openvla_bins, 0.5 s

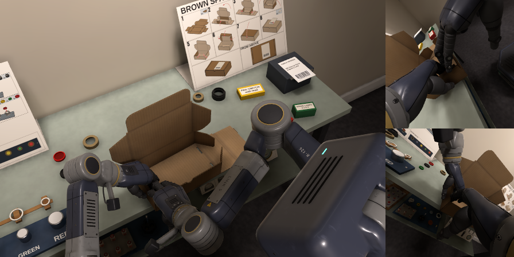R -79 218 1000, -15 43 89, -49 -82 31, 96, tips 15 -12 123, 22 107 124, 4 106 125, -13 106 122, -28 104 102. L -134 186 1070, 8 62 78, -87 42 -25, 5, tips 15 -44 124, 20 -64 125, 4 -63 125, -12 -62 121, -28 -63 109. Base. Camera 1758, -2 -65 -76

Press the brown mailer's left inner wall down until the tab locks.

131 129 132 128 128 128 236 128 128 128 127 128 128 128 128 128 128 128 128 128 128 128 128 128 128 128 128 128 1 128 129 129 129 126 129 129 127 129 128 127 128 128 128 128 128 128 128
